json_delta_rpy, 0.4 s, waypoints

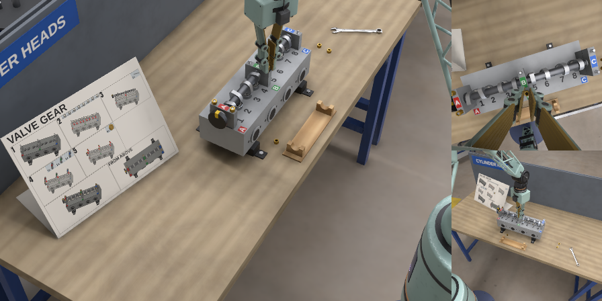R 707 -198 202, 0 0 -100, -42 -91 0, 12. Camera 59 1106 1438, 35 -58 -74, -86 -51 0

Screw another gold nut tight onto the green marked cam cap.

{"arm": {"position": {"x": 0.0, "y": 0.0, "z": -0.1}, "rotation": {"roll": 0.0, "pitch": 0.0, "yaw": -37.5}, "grip": 0.00}}
